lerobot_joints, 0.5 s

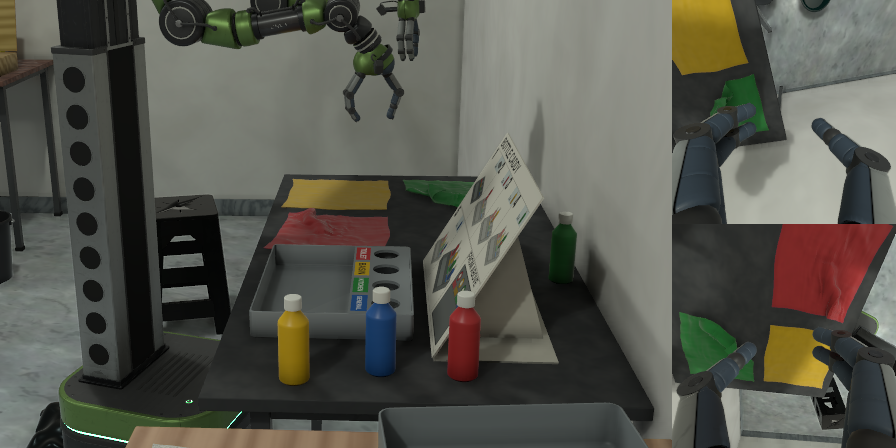R joints -10 19 82 14 -63 158, 633 -95 247, 0 0 -100, -87 -50 0, 62, tips 0 -40 145, 12 39 146, -12 39 146. L joints 5 23 89 -40 -100 -105, 605 342 322, 7 0 -100, 0 100 0, 61, tips 0 40 146, 12 -38 146, -12 -38 146. Torso joints 845. Base. Camera 1203 -2009 654, -31 90 -32, 95 32 0
{"right_j1.pos": -10.2, "right_j2.pos": 18.7, "right_j3.pos": 82.0, "right_j4.pos": 14.1, "right_j5.pos": -63.2, "right_j6.pos": 158.2, "right_grip.pos": 49, "right_thumb_x.pos": 0.0, "right_thumb_y.pos": -39.7, "right_thumb_z.pos": 145.3, "right_index_x.pos": 11.5, "right_index_y.pos": 39.4, "right_index_z.pos": 146.4, "right_middle_x.pos": -11.5, "right_middle_y.pos": 39.4, "right_middle_z.pos": 146.4, "left_j1.pos": 5.4, "left_j2.pos": 22.7, "left_j3.pos": 88.9, "left_j4.pos": -40.2, "left_j5.pos": -100.3, "left_j6.pos": -105.2, "left_grip.pos": 49, "left_thumb_x.pos": 0.0, "left_thumb_y.pos": 40.1, "left_thumb_z.pos": 145.7, "left_index_x.pos": 11.5, "left_index_y.pos": -38.4, "left_index_z.pos": 146.2, "left_middle_x.pos": -11.5, "left_middle_y.pos": -38.4, "left_middle_z.pos": 146.2, "t1.pos": 845.0, "forward.pos": 0.0, "left.pos": 0.0, "turn_left.pos": 0.0}

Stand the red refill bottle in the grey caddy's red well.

{"right_j1.pos": -10.2, "right_j2.pos": 18.7, "right_j3.pos": 82.1, "right_j4.pos": 14.2, "right_j5.pos": -63.2, "right_j6.pos": 158.3, "right_grip.pos": 49, "right_thumb_x.pos": 0.0, "right_thumb_y.pos": -40.0, "right_thumb_z.pos": 145.3, "right_index_x.pos": 11.5, "right_index_y.pos": 39.9, "right_index_z.pos": 146.4, "right_middle_x.pos": -11.5, "right_middle_y.pos": 39.9, "right_middle_z.pos": 146.4, "left_j1.pos": 5.4, "left_j2.pos": 22.6, "left_j3.pos": 88.9, "left_j4.pos": -40.2, "left_j5.pos": -100.3, "left_j6.pos": -105.2, "left_grip.pos": 49, "left_thumb_x.pos": 0.0, "left_thumb_y.pos": 40.2, "left_thumb_z.pos": 145.1, "left_index_x.pos": 11.5, "left_index_y.pos": -38.6, "left_index_z.pos": 146.2, "left_middle_x.pos": -11.5, "left_middle_y.pos": -38.6, "left_middle_z.pos": 146.2, "t1.pos": 845.0, "forward.pos": 68.4, "left.pos": -75.7, "turn_left.pos": -1.9}
